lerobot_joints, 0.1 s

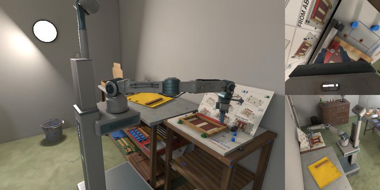R joints 68 82 79 53 -77 86 41, 561 -472 68, 1 0 -100, -85 -53 -1, 47. Torso joints 514. Base. Camera -377 -947 522, 54 79 -29, 82 -57 -1
{"j1.pos": 68.2, "j2.pos": 82.3, "j3.pos": 78.9, "j4.pos": 52.7, "j5.pos": -76.9, "j6.pos": 85.6, "j7.pos": 41.0, "grip.pos": 42, "t1.pos": 514.1, "forward.pos": 0.0, "left.pos": 0.0, "turn_left.pos": 0.0}

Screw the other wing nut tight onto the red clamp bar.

{"j1.pos": 68.4, "j2.pos": 83.0, "j3.pos": 80.5, "j4.pos": 53.0, "j5.pos": -78.7, "j6.pos": 86.2, "j7.pos": 12.9, "grip.pos": 42, "t1.pos": 514.1, "forward.pos": 0.0, "left.pos": 0.0, "turn_left.pos": 0.0}
